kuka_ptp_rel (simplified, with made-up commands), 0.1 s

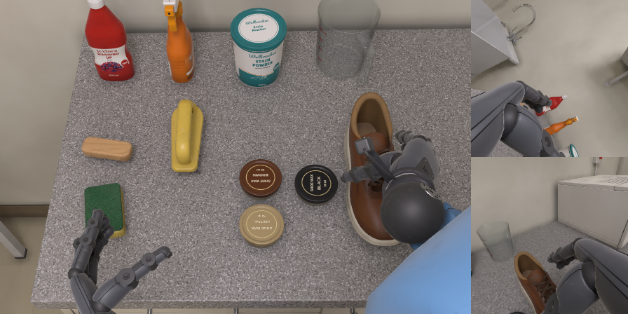R joints -25 7 -17 140 129 96 -61, 293 -316 183, 61 -10 -79, -19 -98 -2, 96, tips 17 -10 123, 29 103 124, 6 105 125, -13 40 66. L joints 1 28 -37 105 50 1 73, 439 46 230, 25 -96 10, -96 -24 15, 95, tips 17 9 123, 29 -102 125, 6 -103 125, -18 -103 121. Torso joints 605. Camera 95 163 932, 40 -37 -84, -70 -71 -2

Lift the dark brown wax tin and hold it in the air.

R: PTP_REL {A1 -1.24, A2 2.28, A3 -2.18, A4 -1.58, A5 -0.90, A6 -3.99, A7 3.63}
L: PTP_REL {A1 0.92, A2 -0.80, A3 0.24, A4 -1.47, A5 1.56, A6 -2.25, A7 1.43}
L: GRIP(94.0)
